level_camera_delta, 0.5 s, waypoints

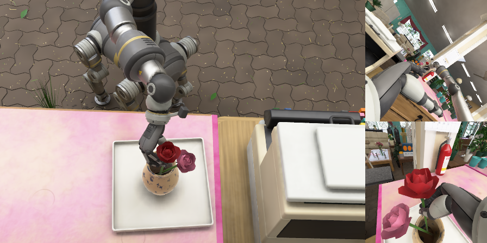R 14 1024 497, 44 84 -33, -73 11 -68, 0, tips 13 32 105, 18 43 106, 4 45 105, -11 38 102, -24 40 92. L 227 960 1149, -93 -17 -33, -34 3 94, 81, tips 13 10 103, 18 -89 104, 3 -89 105, -11 -90 102, -24 -88 86. Camera 1554, 5 85 52, 100 -6 0

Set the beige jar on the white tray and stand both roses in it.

R500544501505500501500t501513495i499495499m500495498r500501500l500501500 L500500500
